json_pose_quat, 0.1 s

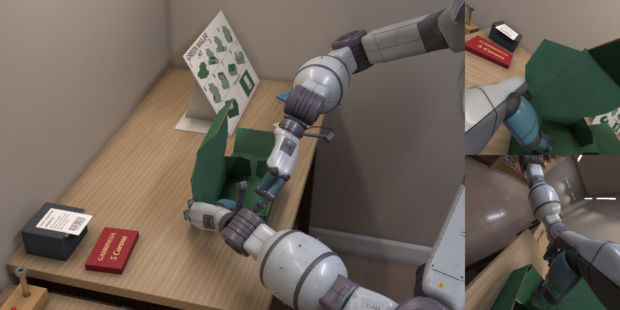R 563 144 115, 44 18 -88, -8 98 16, 53, tips 21 8 153, 21 109 155, 9 54 93. L 680 128 60, 1 -93 -38, -97 -10 23, 81, tips 18 -7 153, 30 -108 154, 6 -108 154. Base. Camera 326 1342 1028, 21 -81 -54, -97 -26 1
{"right": {"position": [0.563, 0.144, 0.115], "rotation": [0.230, -0.022, 0.969, 0.090], "gripper": 0.053, "thumb": [0.021, 0.008, 0.153], "index": [0.021, 0.109, 0.155], "middle": [0.009, 0.054, 0.093]}, "left": {"position": [0.680, 0.128, 0.060], "rotation": [0.438, 0.657, -0.506, 0.346], "gripper": 0.081, "thumb": [0.018, -0.007, 0.153], "index": [0.030, -0.108, 0.154], "middle": [0.006, -0.108, 0.154]}, "base": [0.000, 0.000, 0.000]}

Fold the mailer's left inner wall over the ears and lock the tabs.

{"right": {"thumb": [0.020, 0.008, 0.153], "index": [0.022, 0.109, 0.155]}, "left": {"position": [0.680, 0.127, 0.057], "rotation": [0.435, 0.651, -0.509, 0.357], "gripper": 0.080, "thumb": [0.014, -0.008, 0.153], "index": [0.030, -0.108, 0.155], "middle": [0.005, -0.109, 0.154]}}
